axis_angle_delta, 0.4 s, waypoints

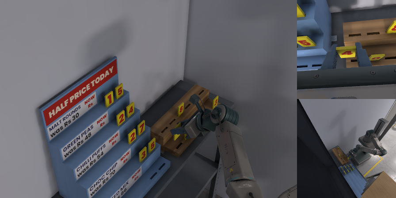R 604 182 139, 74 10 -66, 13 -99 0, 35. Camera 2 970 1121, 52 -55 -65, -72 -69 0

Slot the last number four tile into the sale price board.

position: -2.3 13.5 -2.9; rotation: 0.56 0.15 0.81 0.1; gripper: 2.5
